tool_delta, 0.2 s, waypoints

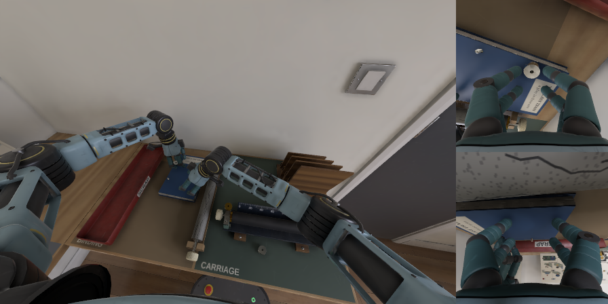R -154 541 337, -57 81 16, -27 0 -96, 60, tips 19 -38 131, 19 38 131, -19 38 131, -19 -38 131. L -217 547 445, 8 100 1, -14 0 99, 31, tips 18 24 131, 19 -23 131, -19 -23 131, -19 23 131. Base. Camera 586, 0 74 68, 100 0 0

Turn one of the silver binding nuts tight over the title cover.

R505499506499500500506t500497500i500504500m500500500r500499500 L504511501494500429499t500501500i500500500m500500500r500500500
